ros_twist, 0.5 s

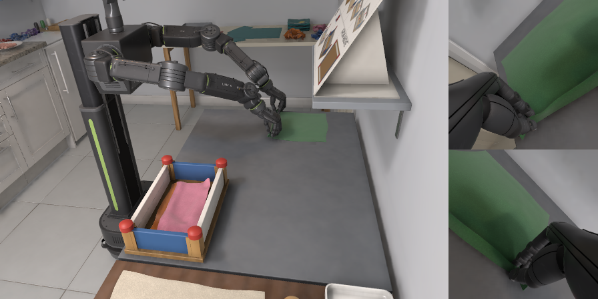R 697 -97 14, 2 0 -100, 100 1 2, 3, tips 13 27 106, 18 40 105, 3 46 106, -10 41 102, -23 40 92. L 702 96 14, 1 0 -100, -100 -2 -1, 0, tips 12 -28 105, 18 -41 105, 3 -41 105, -11 -39 103, -23 -39 92. Base. Camera 825 -1351 713, -22 82 -52, 97 21 -7

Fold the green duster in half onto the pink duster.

right_twist: {linear: {x: 0.000, y: 0.000, z: 0.001}, angular: {x: 0.00, y: 0.00, z: 0.00}}
right_gripper: {position: 0.000}
right_thumb: {thumb_x: 0.005, thumb_y: 0.038, thumb_z: -0.021}
right_index: {index_x: -0.002, index_y: -0.018, index_z: -0.011}
right_middle: {middle_x: 0.002, middle_y: -0.011, middle_z: -0.006}
right_ring: {ring_x: 0.000, ring_y: 0.000, ring_z: 0.000}
right_little: {little_x: 0.000, little_y: 0.000, little_z: 0.000}
left_twist: {linear: {x: 0.000, y: 0.001, z: 0.001}, angular: {x: 0.00, y: 0.00, z: 0.00}}
left_gripper: {position: 0.000}
left_thumb: {thumb_x: 0.007, thumb_y: -0.035, thumb_z: -0.023}
left_index: {index_x: -0.004, index_y: 0.019, index_z: -0.011}
left_middle: {middle_x: 0.002, middle_y: 0.011, middle_z: -0.005}
left_ring: {ring_x: 0.000, ring_y: 0.000, ring_z: 0.000}
left_little: {little_x: 0.000, little_y: 0.000, little_z: 0.000}
cmd_vel: {linear: {x: 0.000, y: 0.000}, angular: {z: 0.000}}
